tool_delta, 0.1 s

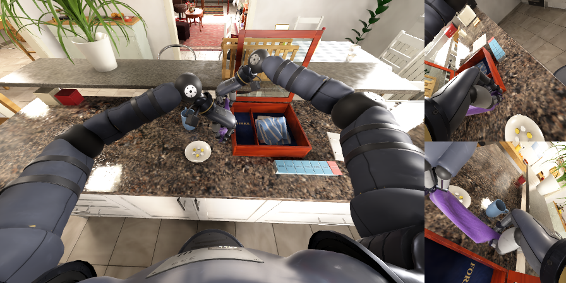R 52 404 514, -1 100 7, -100 -1 3, 0, tips 16 30 124, 24 43 123, 6 42 123, -10 43 56, -22 42 51. L 40 404 332, 0 100 0, -100 0 3, 0, tips 13 -34 125, 23 -48 125, 3 -47 126, -10 -43 56, -22 -42 51. Base. Head -6 52. Camera 546, 0 78 62, 100 0 0

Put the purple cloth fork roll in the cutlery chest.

R487480501501498500500t501517495i497495498m498495497r500500500l500499500 L487479501500500500500t504475491i497511496m502510494r500500500l500500500 B500500500
